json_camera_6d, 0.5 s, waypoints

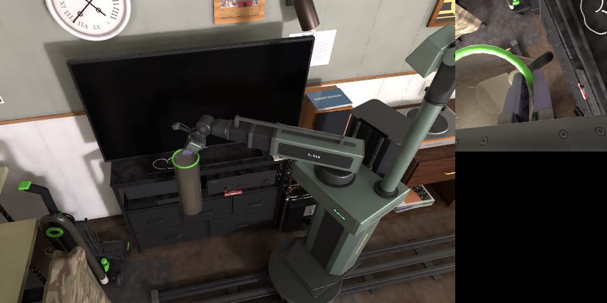R -181 -1 1454, -51 59 63, 6 -71 71, 10. Base. Camera 2133, 0 -70 -71
{"arm": {"position": [-0.181, -0.001, 1.454], "rotation": [-0.860, -0.396, -0.321, 0.062, -0.706, 0.706], "gripper": 0.010}, "base": [0.000, 0.000, 0.000]}

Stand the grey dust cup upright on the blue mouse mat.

{"arm": {"position": [-0.181, -0.001, 1.455], "rotation": [-0.860, -0.399, -0.319, 0.061, -0.701, 0.711], "gripper": 0.000}, "base": [-0.145, 0.058, 0.001]}
